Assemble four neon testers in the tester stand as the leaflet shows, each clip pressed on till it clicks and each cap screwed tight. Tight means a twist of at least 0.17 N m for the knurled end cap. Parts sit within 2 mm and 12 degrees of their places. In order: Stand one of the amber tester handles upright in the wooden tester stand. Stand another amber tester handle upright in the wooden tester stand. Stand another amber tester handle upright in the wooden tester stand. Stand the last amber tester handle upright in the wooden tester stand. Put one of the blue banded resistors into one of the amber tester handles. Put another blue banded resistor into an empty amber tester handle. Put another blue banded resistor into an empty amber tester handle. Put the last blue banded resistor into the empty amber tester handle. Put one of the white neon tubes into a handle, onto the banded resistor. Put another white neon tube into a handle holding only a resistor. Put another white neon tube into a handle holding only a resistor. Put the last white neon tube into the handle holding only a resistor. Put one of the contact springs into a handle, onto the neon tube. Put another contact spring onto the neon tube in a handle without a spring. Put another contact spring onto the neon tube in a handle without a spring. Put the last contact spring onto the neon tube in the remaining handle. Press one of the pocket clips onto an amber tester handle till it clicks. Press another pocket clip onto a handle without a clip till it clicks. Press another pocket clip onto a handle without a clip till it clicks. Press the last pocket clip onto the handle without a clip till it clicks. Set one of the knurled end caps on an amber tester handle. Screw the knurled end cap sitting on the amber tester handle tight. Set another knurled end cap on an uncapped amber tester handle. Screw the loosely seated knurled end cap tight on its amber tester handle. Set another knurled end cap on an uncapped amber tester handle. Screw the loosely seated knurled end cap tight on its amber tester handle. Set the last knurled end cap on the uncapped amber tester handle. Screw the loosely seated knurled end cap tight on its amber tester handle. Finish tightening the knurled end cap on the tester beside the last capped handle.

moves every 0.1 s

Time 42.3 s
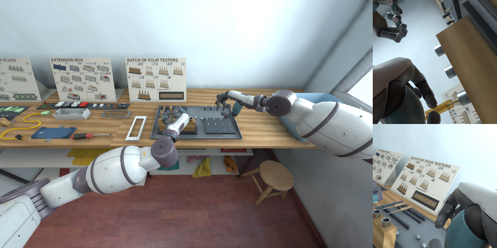C545 R542602372447584513460462584010t524537633i526580635m508554593e658574258 L482598370453498588413512453000t525458633i528430635m509444579e378613273 E500545

L500506500
L500506500
L500506500
L500506500
L500506500e498499500
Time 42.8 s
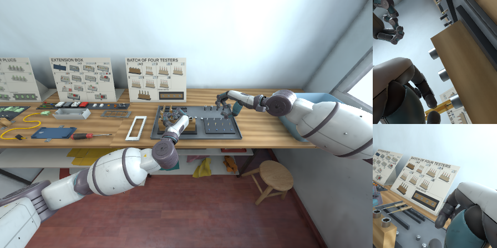C545 R542602372447584513460462584010t524537633i526580635m508554593e658574258 L482601370452498588413512453000t525458633i528430635m509444579e378614271 E500545

L500506500
L500507500
L500507500
L500506500
L500506500
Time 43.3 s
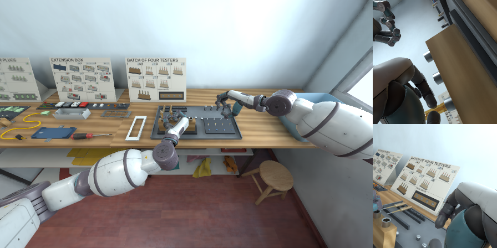C545 R542601372447584513460462584010t524537633i526580635m508554593e658574258 L482604370452498588413512453000t525457633i528430636m509444579e378615271 E500545

L500507500
L500506500
hold
L500500500
hold
hold
